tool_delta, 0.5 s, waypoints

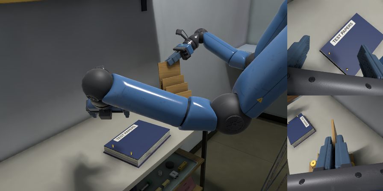R 107 335 1142, -78 45 -44, -42 15 89, 9. L -125 360 687, -3 71 70, 100 4 -1, 94. Base. Camera 1336, -2 41 91, 100 5 0

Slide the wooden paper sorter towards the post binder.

R491475492462506519491 L500500500
